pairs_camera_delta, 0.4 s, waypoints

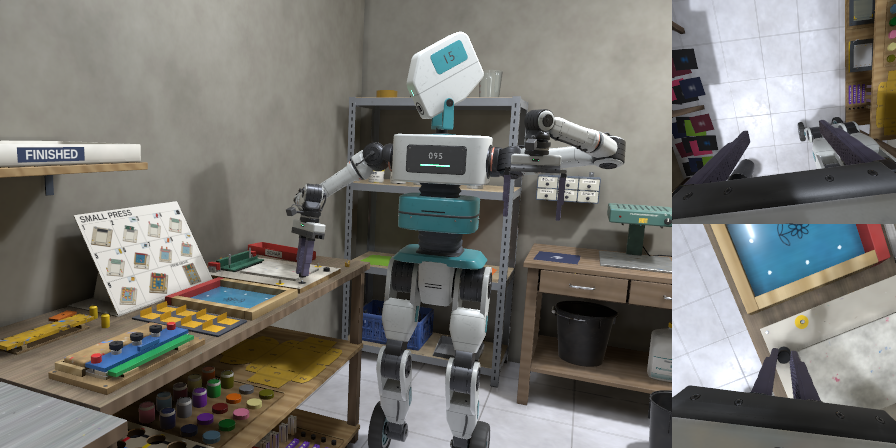R -111 156 1824, -14 99 7, -59 -14 80, 23. L 551 -28 1559, -3 99 15, -93 -8 37, 128. Base. Camera 1275, 3 -99 -15

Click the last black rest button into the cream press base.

R: position x=+0 y=+3 z=+0 rotation rx=+0.0 ry=-0.1 rz=+0.0 grip=-23 | L: position x=+0 y=+0 z=+0 | base forward=+0 left=+0 turn_left=+0.0
